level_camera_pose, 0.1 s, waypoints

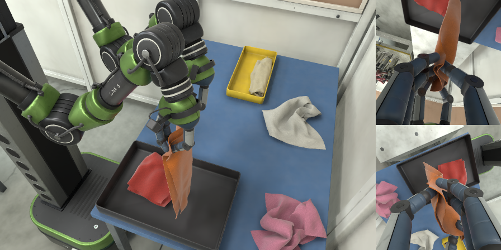R -38 547 414, -19 98 -5, -79 -12 60, 0, tips 0 -8 145, 12 4 146, -12 5 148. L -13 541 502, -26 86 -43, 96 17 -23, 0, tips 0 7 147, 12 -6 148, -12 -5 147. Base. Camera 892, 0 75 66, 100 0 0
R491637353481598495421488560000t500500500i500500500m500500500 L497635376474586457596517477000t500500500i500500500m500500500 B500500500

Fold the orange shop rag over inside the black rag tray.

R491637354482598496421488560001t500523487i500483491m500480489 L497635376474587458596518477000t500474485i500521489m500520489
